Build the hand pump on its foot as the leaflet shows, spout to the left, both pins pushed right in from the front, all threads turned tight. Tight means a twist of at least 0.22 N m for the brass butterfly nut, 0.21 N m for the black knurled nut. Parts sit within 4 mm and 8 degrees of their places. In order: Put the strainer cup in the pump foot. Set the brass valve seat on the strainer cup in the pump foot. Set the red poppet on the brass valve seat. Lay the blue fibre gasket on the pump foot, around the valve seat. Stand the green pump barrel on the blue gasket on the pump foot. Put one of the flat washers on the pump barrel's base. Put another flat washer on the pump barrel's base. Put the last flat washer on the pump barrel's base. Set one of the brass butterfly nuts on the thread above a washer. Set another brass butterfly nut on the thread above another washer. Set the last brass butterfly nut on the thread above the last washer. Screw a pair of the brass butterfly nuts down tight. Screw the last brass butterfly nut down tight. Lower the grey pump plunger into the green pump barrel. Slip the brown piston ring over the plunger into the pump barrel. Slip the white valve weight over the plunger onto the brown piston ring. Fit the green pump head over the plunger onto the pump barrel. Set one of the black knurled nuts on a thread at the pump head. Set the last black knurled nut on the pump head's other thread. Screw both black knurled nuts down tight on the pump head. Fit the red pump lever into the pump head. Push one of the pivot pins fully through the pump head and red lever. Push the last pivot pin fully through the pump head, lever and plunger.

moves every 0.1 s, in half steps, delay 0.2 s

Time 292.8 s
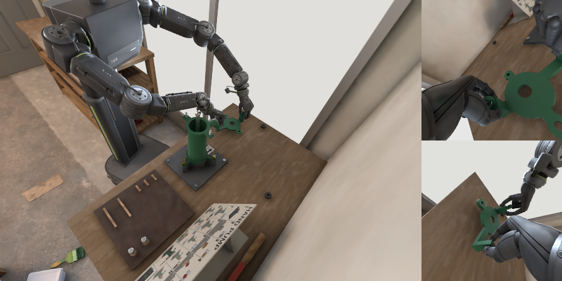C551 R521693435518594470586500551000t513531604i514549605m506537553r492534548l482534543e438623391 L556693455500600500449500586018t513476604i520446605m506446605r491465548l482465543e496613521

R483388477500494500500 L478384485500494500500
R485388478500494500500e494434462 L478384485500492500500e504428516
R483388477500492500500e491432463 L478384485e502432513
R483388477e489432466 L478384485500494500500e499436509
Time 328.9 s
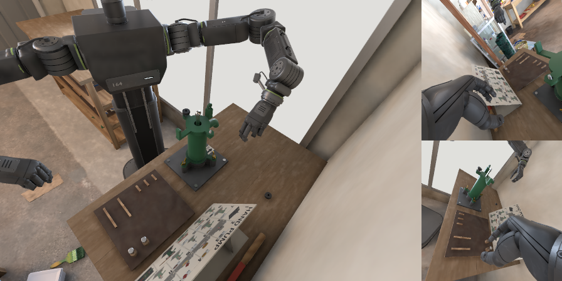C551 R394630315500600500598500521013t513521605i513558605m505536562r491534556l482532550e319592359 L537620358499600500564501576036t512485604i520437605m505436606r491466556l482467550e549574448

L601462473500458500500
L610480469500456500500
L611498467500454500500e492496461
L599524472501452498500e495500460
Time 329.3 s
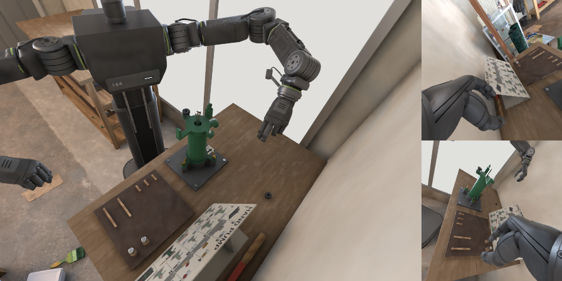C551 R394630315500600500598500521013t513521605i513558605m505536562r491534556l482532550e319592359 L550614353499600500548501588041t512487604i520434605m505433605r491466556l482467550e548573446

L582548478499452497500e498508476
L556578486499452497500e504522489
L539600492499452497500e509536496
L524618498499454497500e511544502
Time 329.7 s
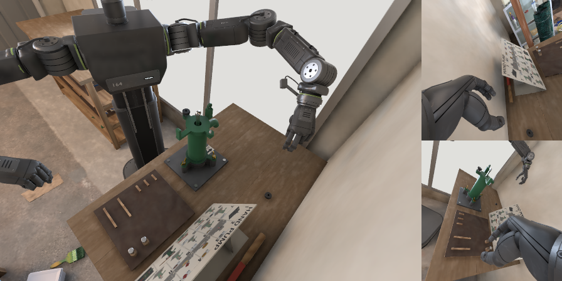C551 R394630315500600500598500521013t513521605i513558605m505536562r491534556l482532550e319592359 L565617349499600500526500597041t512487604i520434605m505434606r491466556l482467550e548573440

L516626500498454499500e510548503
L512630500498454499500e507548495
L510632499498452499500e505552487
L510632499500452500500e501552478
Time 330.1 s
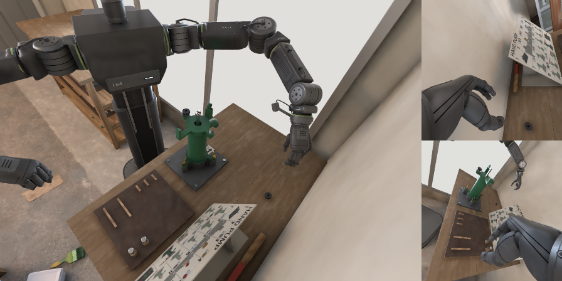C551 R394630315500600500598500521013t513521605i513558605m505536562r491534556l482532550e319592359 L571634347499600500499500600041t512488604i520434605m505434606r491466556l482467550e549579440

L510632499500454500500e498554471
L511632502500454500500e496556463
Re502500497 L509630501499454497500e492564461
L511630502499452497500
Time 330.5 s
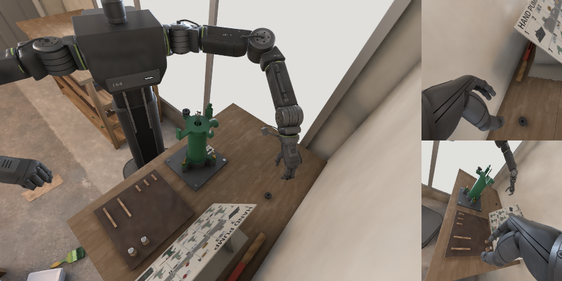C551 R394630315500600500598500521013t513521605i513558605m505536562r491534556l482532550e319593359 L573659347499600500469499595041t512488604i520434605m505434606r491466556l482467550e550587437

L510630499499454497500
L510632499498454499500
L510630499498456499500
L506620501498464499500
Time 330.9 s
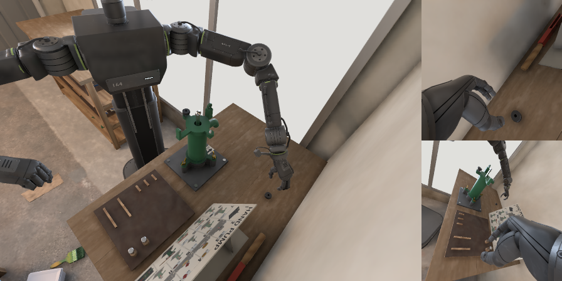C551 R394630315500600500598500521013t513521605i513558605m505536562r491534556l482532550e319593359 L575681346500600500445499583041t512488604i520434605m505434606r491466556l482467550e548598430

L503602502498476499500
L501568503499486497500
hold
hold
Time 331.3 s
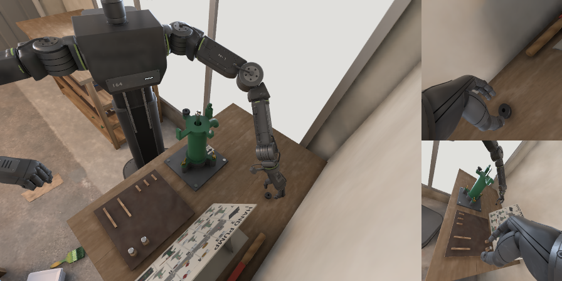C551 R394630315500600500598500521013t513521605i513558605m505536562r491534556l482532550e319593359 L577700346499600500430500571041t512488604i520434605m505434606r491466556l482467550e543611422

L500502504500500500500
L498500503
hold
hold
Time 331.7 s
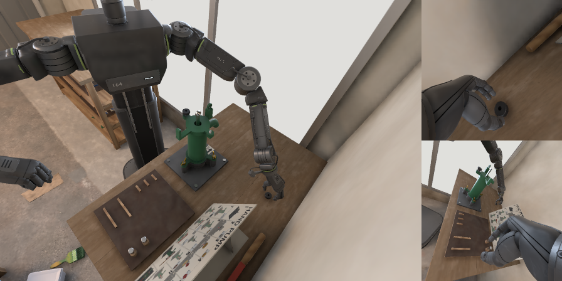C551 R394630315500600500598500521013t513521605i513558605m505536562r491534556l482532550e319593359 L577703346500600500429500570041t512488604i520434605m505434606r491466556l482467550e541615421

L500512504
L500524504
L499532506
L500530504
L500520504
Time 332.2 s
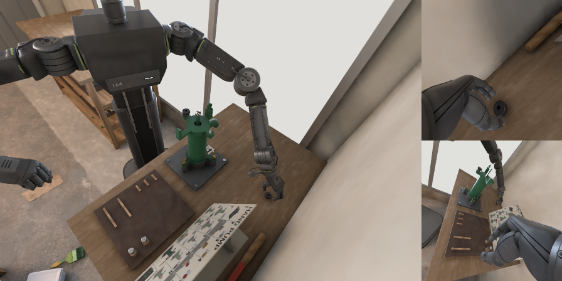C551 R394630315500600500598500521013t513521605i513558605m505536562r491534556l482532550e319593359 L577704346500600500429500570041t512488604i520434605m505434606r491466556l482467550e540616420

Le491506488
hold
hold
hold
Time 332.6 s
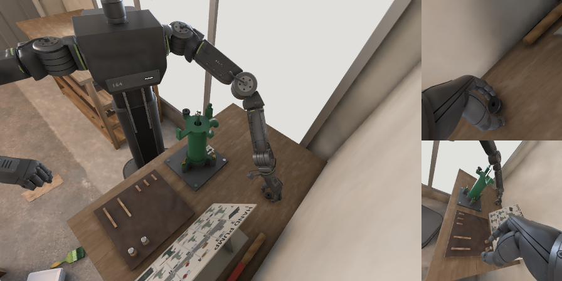C551 R394630315500600500598500521013t513521605i513558605m505536562r491534556l482532550e319592359 L577709346500600500429500570041t512488604i520434605m505434606r491466556l482467550e538619419

hold
Lt500494500i500506500m500506500
Lt500488500i500511500m500512500
Lt500488500i500512500m500513500
Lt500494500i500506500m500503499
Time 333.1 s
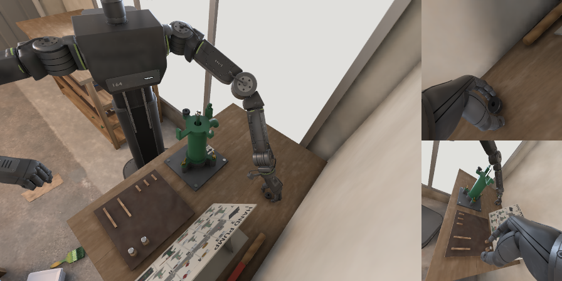C551 R394630315500600500598500521013t513521605i513558605m505536562r491534556l482532550e319592359 L577709346500600500429500570041t512487604i520434605m505434606r491466556l482467550e538618418

Lt501496499i499502499m500501499r500500499
Lt502489497i499503499m500503498r500500497l501500498
Lt502486496i499506498m500506498
Li499507498
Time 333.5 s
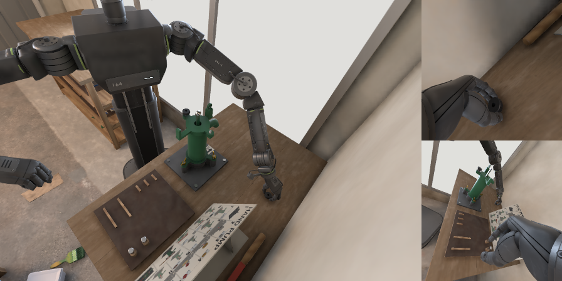C551 R394630315500600500598500521013t513521605i513558605m505536562r491534556l482532550e319592359 L577709346500600500429500570025t512480605i521443606m505443606r491466556l482467550e538618418

Lt501486496i499509497m499509497r500500498l501500498
Li499509498r500500498
Lr500500498l500500498
Lr500500498l500500498
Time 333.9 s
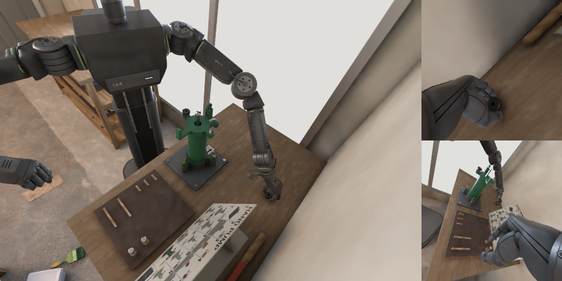C551 R394630315500600500598500521013t513521605i513558605m505536562r491534556l482532550e319592359 L577709346500600500429500570023t513478604i520442605m506443605r491466553l482467548e538618418

hold
Lm500507498r500500498l500500498
L499494502
L498476503500502500500
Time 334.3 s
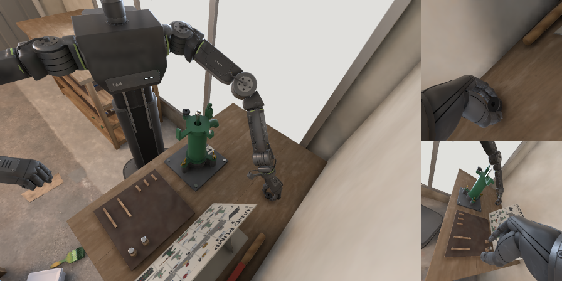C551 R394630315500600500598500521013t513521605i513558605m505536562r491534556l482532550e319592359 L577709346500600500429500570022t513478604i521443605m505444605r492466550l482467545e538618418

L495454504500504500500r500499498l500499499
L481426512500512500500
L465406517500524500500
L452390523500532500500e545414570
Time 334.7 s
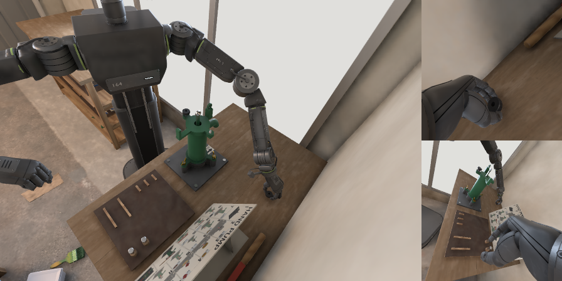C551 R394630315500600500598500521013t513521605i513558605m505536562r491534556l482532550e319592359 L577704346500600500430500571022t513478604i521443605m505443605r492466548l482466544e540616419

L444382525500538500500
L440380528502540501500
L439380530501542503500
L439380530501542503500
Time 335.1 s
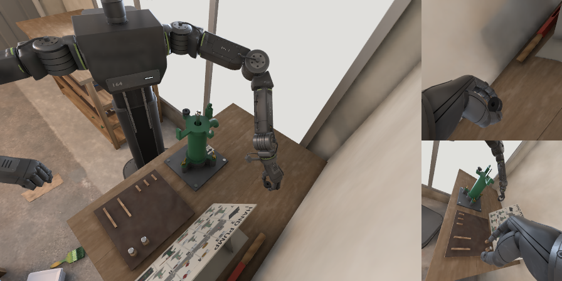C551 R394630315500600500598500521013t513521605i513558605m505536562r491534556l482532550e319592359 L571689349501600500441501581022t513478604i521443605m505444605r492465548l482466543e547603430

L439380530501544503500
L440378528501542503500
L440378528501542503500t500486496i498508498r500499499l500499499
L440378528501542503500
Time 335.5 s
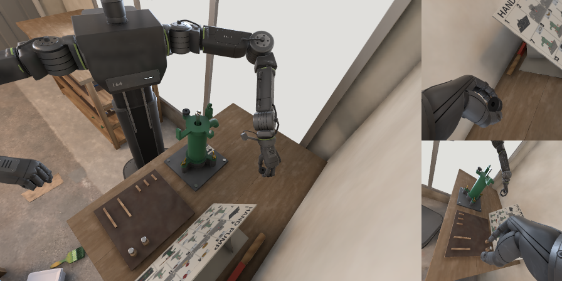C551 R394630315500600500598500521013t513521605i513558605m505536562r491534556l482532550e319592359 L560667354501600500464500593022t513478604i521443605m505444605r492465548l482466543e551592443

L437380529502544501500
L430388533502546501500
L419398536500546500500
L406414543501546503500
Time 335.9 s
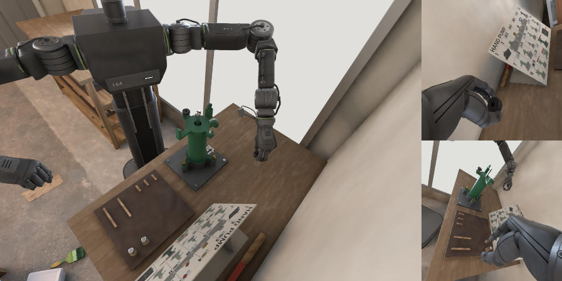C551 R394630315500600500598500521013t513521605i513558605m505536562r491534556l482532550e319592359 L550647359501600500487500599023t512478604i520443605m505443605r492465547l481465543e551586454

L397434547501548503500
L387456552501546503500
L381474554502546501500
L376488555502544501500
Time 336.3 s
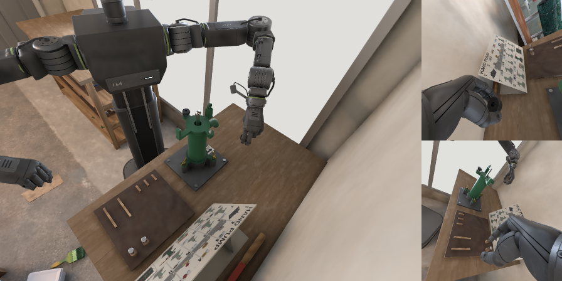C551 R394630315500600500598500521013t513521605i513558605m505536562r491534556l482532550e319592359 L537634365501600500510500599023t512478604i520443605m505443605r492465547l481465543e550585461

L379498555502542501500
L400518546501534503500
L430534533501524503500
L461532519
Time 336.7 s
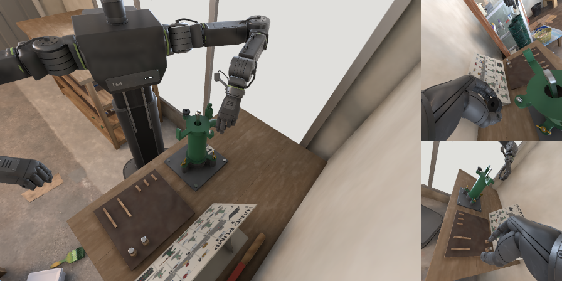C551 R394630315500600500598500521013t513521605i513558605m505536562r491534556l482532550e319592359 L517631373501600500535500594023t512478604i520443605m505443605r492465547l481465543e550585465

hold
hold
hold
L498500503
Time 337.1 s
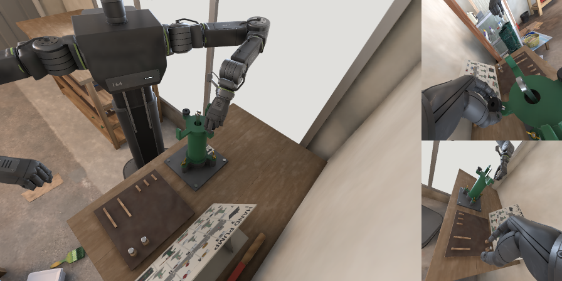C551 R394630315500600500598500521013t513521605i513558605m505536562r491534556l482532550e319592359 L508636377500600500545500590023t512478604i520443605m505443605r492465547l481465543e550587465

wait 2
L497502501
L497508501e500492496
L497512501
L498516503
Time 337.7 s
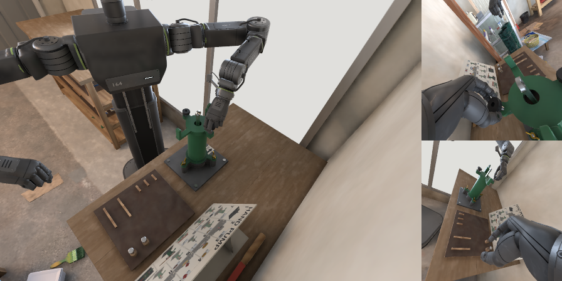C551 R394630315500600500598500521013t513521605i513558605m505536562r491534556l482532550e319592359 L508636377500600500545500589023t512478604i520443605m505443605r492465547l481465543e550587465

L498516503
L498514503500508500500
L501510503500524500500
L501504503500538500500
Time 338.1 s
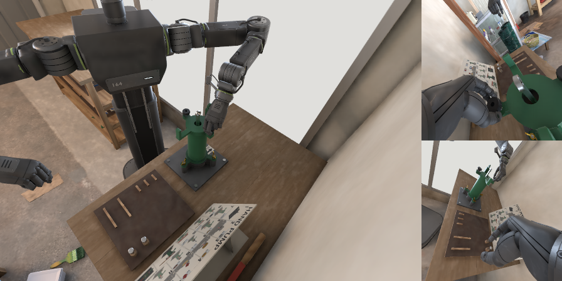C551 R394630315500600500598500521013t513521605i513558605m505536562r491534556l482532550e319592359 L508638377500600500545500590022t511478604i520443605m505443605r492465547l481465543e550586465

L500500504500546500500
L498500503500548500500
L500500504500548500500
L500500504500548500500
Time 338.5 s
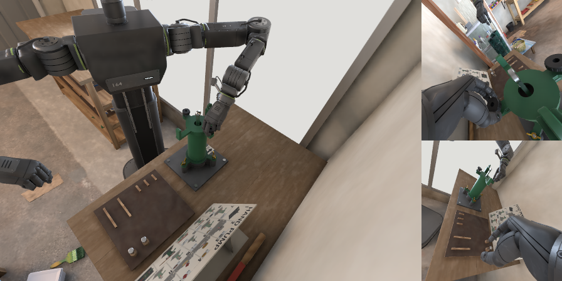C551 R394630315500600500598500521013t513521605i513558605m505536562r491534556l482532550e319592359 L508639377500600500559500580022t512478604i520443605m505443606r492465547l481465543e550586463

L500500504500548500500
L500500504500548500500
L500500504500548500500
L500500504500548500500e501496462
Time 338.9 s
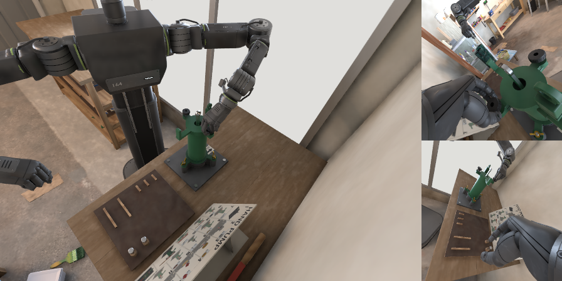C551 R394630315500600500598500521013t513521605i513558605m505536562r491534556l482532550e319592359 L508640377500600500579500561022t511478604i520443605m505443606r492465547l481465543e551586459

L500500504500548500500
L500500504500548500500
L500500504500548500500
L500500504500548500500e497494457
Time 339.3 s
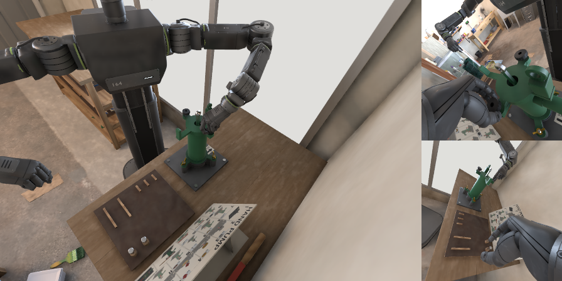C551 R394630315500600500598500521013t513521605i513558605m505536562r491534556l482532550e319592359 L508640377500600500594500534022t511478604i520443605m505443606r492465547l481465543e551586454

L500500504500548500500
L501498503500548500500
L501498503500548500500
L501500503500548500500e494492455
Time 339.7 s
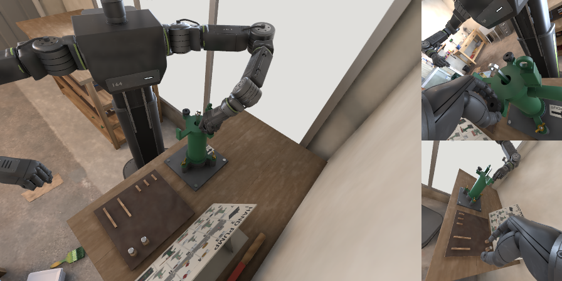C551 R394630315500600500598500521013t513521605i513558605m505536562r491534556l482532550e319592359 L508640377500600500600500506022t511478604i520444605m504443605r492465547l481465543e551585447

L500500504500548500500e491482456
L500500504500540500500
hold
hold
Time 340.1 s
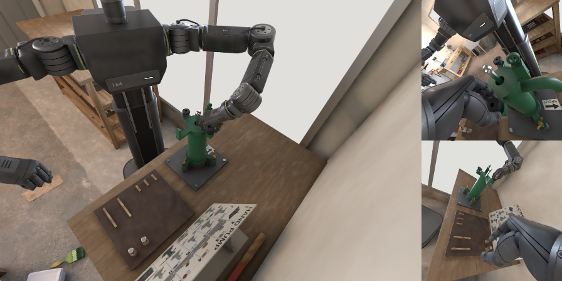C551 R394630315500600500598500521013t513521605i513558605m505536562r491534556l482532550e319592359 L508640377500600500598500479022t511478604i520444605m504443605r492465547l481465543e550584440

hold
hold
Lt501489498i499505499m501505498r500499500
Lt500496499i500502499m500502499r500499500
Lt500501500i500499500m500499500r500501500
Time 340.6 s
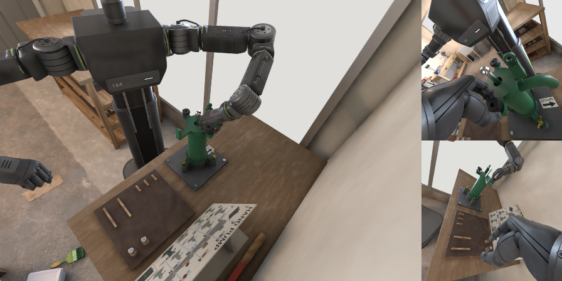C551 R394630315500600500598500521013t513521605i513558605m505536562r491534556l482532550e319593359 L508640377500600500596500471023t511479604i519444605m505443605r492464547l481465543e549583438

Lt500501500r500501500
Lt500501500i500498500m500498500
Lt501502500i500497500m500497500
Lt501505500i500494500m500494500r500500501l500500501
Lr500501503
Lt501503500r500501506l500501503
L501498503l501502505
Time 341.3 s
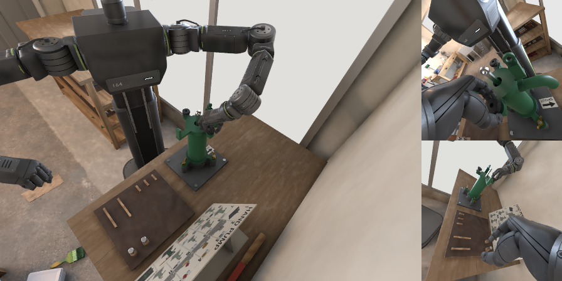C551 R394630315500600500598500521013t513521605i513558605m505536562r491534556l482532550e319593359 L508640378500600500596500472030t511482604i520440605m505439605r492465547l481465543e549583438

Lm501500500l500501504
Lr500500502l500500502
Lr500500502l500500501
Lr500500502l501501502
hold
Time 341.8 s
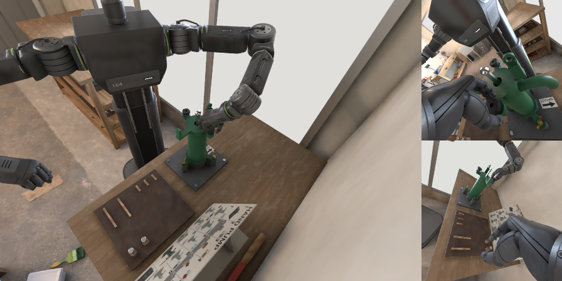C551 R394630315500600500598500521013t513521605i513558605m505536562r491534556l482532550e319593359 L508640378500600500596500472036t512485604i520437605m506436606r492466554l481466548e549583438

Ll500500501
Ll500500501
Rt503502500i500503500m500500502
Rt524513497i500516500m500502514r500499503l500500501
Rt540529487i503539494m498522537r499507529l500500512
Rt540544473i506553482m498565538r495543545l493518534
Rt519551463i507546477m499590510r494579529l485553532
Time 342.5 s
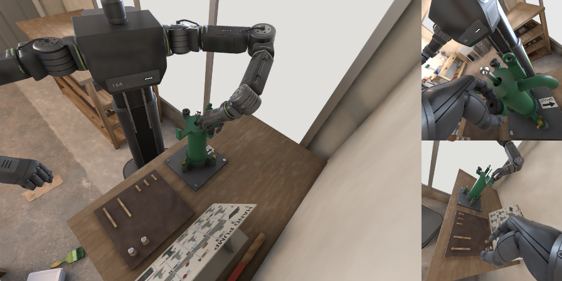C551 R394630315500600500598500521013t518524605i513562606m505536565r491534556l482532550e319593359 L508640378500600500596500472036t512485604i520437605m506436606r492466555l482467550e549583438

Rt497542467i508526482r495582500l483568511
Rt489525481i505510490l489555490
Rt491510493i503502498m500507493l497522489
Rt496498504i502494506m500479513r500496503l500506495
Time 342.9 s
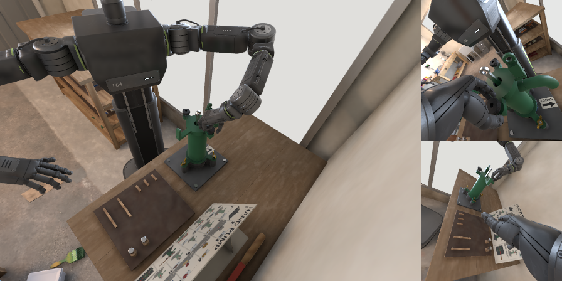C551 R394630315500600500598500521029t558576570i519617586m503619595r486602597l469576588e319593359 L508640378500600500596500472036t512485604i520437605m506436606r492466555l482467550e549583438

Rt494490511i502487511m500432514r502455518l501486509
Rt487485514i502477516m501411482r505418498l509449508
Rt481484511i501482512m501430452r506421463l515432482
Rt484491505m501469452r504453450l513448462
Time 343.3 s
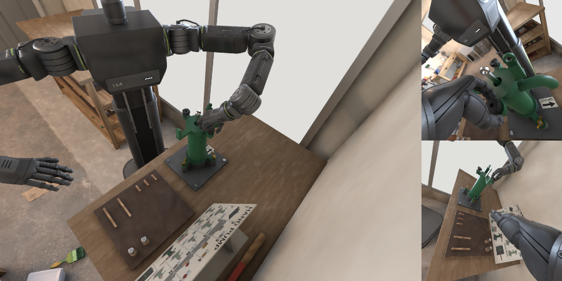C551 R394630315500600500598500521019t548584566i523616586m503616596r486616588l466600575e319593359 L508640378500600500596500472036t512485604i520437605m506436606r492466555l482467550e549583438

Rt491494503i500494503r501488465l508479464
Rt497497500i500496502m500501493l503499483
Rt500498501r500501495l500501494
R514498515500498500500t500498500r500501496 L499488502e498486496
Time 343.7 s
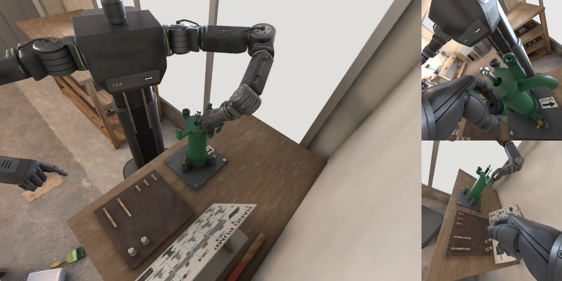C551 R394630315500600500598500521000t529569579i524596600m504533558r492530558l481531557e319593359 L508640378500600500596500472036t512485604i520437605m506436606r492466555l482467550e549583438

R536498537500494500500l500500498 L499468502e495468497
R564498562499488502500t500499500 L502448504499496497500e496464507
R583498580499484502500 L510438506499486497500e499468522
R595498592499482502500 L522438510499474497500e501476538
